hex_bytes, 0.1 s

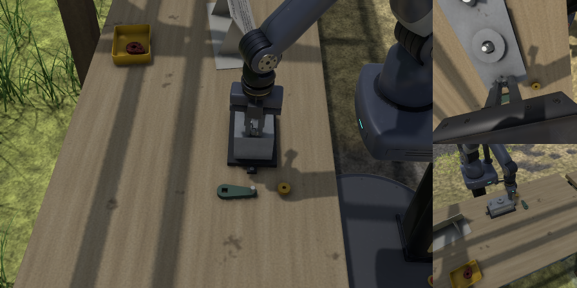R 77 852 799, -1 100 0, 99 1 -13, 16. Base. Camera 958, -1 75 66, 100 1 0

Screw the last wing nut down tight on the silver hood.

7FE7FC80380480BACFFFF800800800
